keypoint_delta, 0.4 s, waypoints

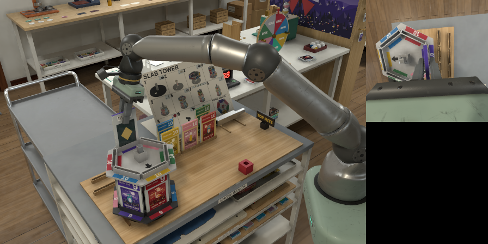R -196 568 936, -21 97 -16, -60 0 80, 13. Base. Camera 1741, -1 53 85, 100 2 0

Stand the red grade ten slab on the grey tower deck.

R505480505507500491493500509 B500500500
